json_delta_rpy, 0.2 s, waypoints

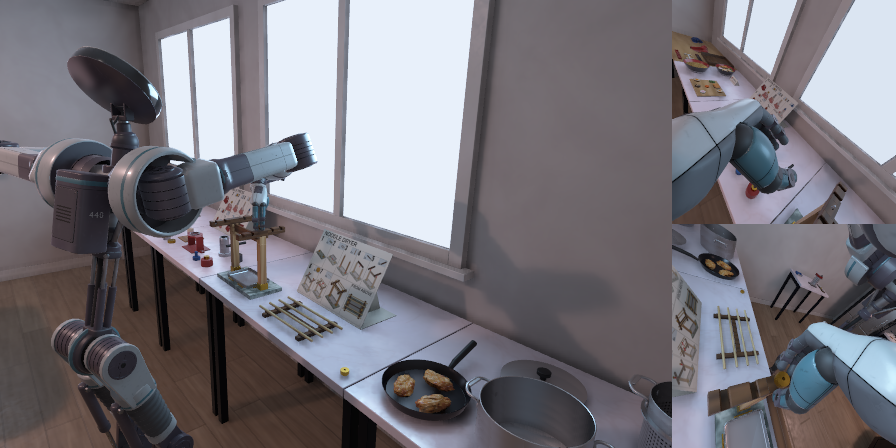R 630 9 1108, 0 2 -100, -86 -52 -1, 34, tips 21 31 153, 33 85 154, 9 86 154. L 616 431 1230, 58 -58 -58, -70 -71 0, 47, tips 21 -24 153, 30 -91 155, 6 -91 154. Base. Camera -675 -1155 1577, 83 50 -26, 53 -85 3

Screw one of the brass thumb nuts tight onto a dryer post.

{"right": {"position": {"x": -1.5, "y": 1.0, "z": 1.0}, "rotation": {"roll": -1.4, "pitch": -0.8, "yaw": 29.5}, "grip": 0.28, "thumb": {"thumb_x": -0.2, "thumb_y": 0.5, "thumb_z": 0.1}, "index": {"index_x": 0.0, "index_y": -0.1, "index_z": 0.0}, "middle": {"middle_x": 0.0, "middle_y": 0.1, "middle_z": 0.0}}, "left": {"position": {"x": -0.4, "y": -0.1, "z": 0.3}, "thumb": {"thumb_x": 0.0, "thumb_y": -0.1, "thumb_z": 0.0}, "middle": {"middle_x": 0.0, "middle_y": 0.1, "middle_z": 0.0}}, "base": {"forward": 0.1, "left": -0.2, "turn_left": 0.0}}
